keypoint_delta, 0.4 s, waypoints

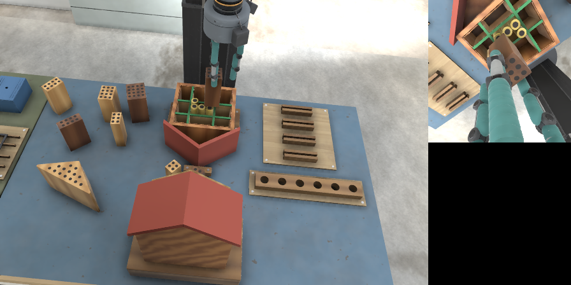R 54 632 669, 0 100 0, -100 0 1, 49. Base. Camera 1666, 5 81 58, 100 -6 0

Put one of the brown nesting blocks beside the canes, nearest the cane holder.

R533502491491501495511501504
